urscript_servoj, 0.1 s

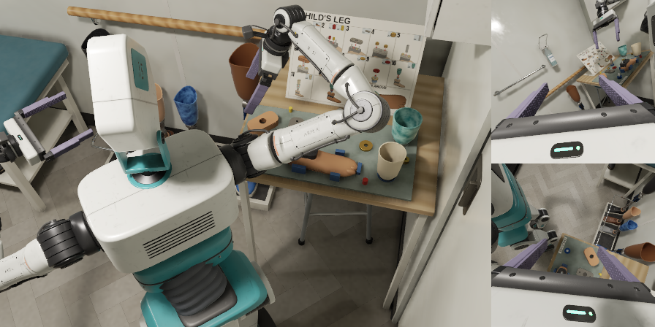R joints 47 134 -22 119 -29 87 -51, 254 -354 294, 20 37 -91, 86 -51 -2, 128. L joints 30 45 -3 121 -63 63 -51, 419 102 310, 20 -98 -7, -94 -17 -31, 128. Torso joints 296. Base. Camera -653 69 1285, 56 -23 -80, -47 -88 -7
servoj([0.8248, 2.3329, -0.3894, 2.0798, -0.4981, 1.5131, -0.8823]) # right
rq_move(0) # right
servoj([0.5220, 0.7908, -0.0504, 2.1123, -1.0991, 1.0997, -0.8900]) # left
rq_move(0) # left
set_torso([0.296])
set_base([0.000, 0.000, 0.0000])

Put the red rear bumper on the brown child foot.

servoj([0.8346, 2.3362, -0.3941, 2.0828, -0.4968, 1.5149, -0.8835]) # right
servoj([0.5186, 0.7932, -0.0458, 2.1195, -1.0990, 1.0970, -0.8867]) # left
set_base([0.007, 0.000, -0.0029])
